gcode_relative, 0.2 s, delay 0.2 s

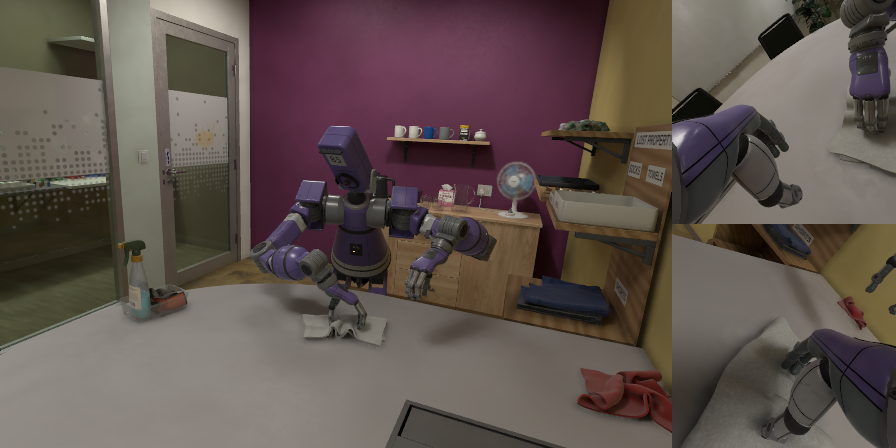R 517 37 20, 9 3 -100, -16 99 1, 72, tips 15 3 124, 21 91 126, 4 90 125, -12 89 121. L 560 253 164, 8 -6 -100, -78 61 -9, 47, tips 15 -16 124, 21 -78 125, 4 -78 125, -12 -78 121. Base. Camera 1699 204 617, -96 -17 -22, -19 98 4

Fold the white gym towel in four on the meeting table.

T1 G91 G1 X0.4 Y1.5 Z-0.3 A0.0 B0.0 C0.0 S77.8
T1 M100 (thumb) 0.4 -2.7 0.5
T1 M100 (index) -0.1 2.2 -0.3
T1 M100 (middle) 0.0 1.9 0.0
T1 M100 (ring) 0.0 1.7 0.0
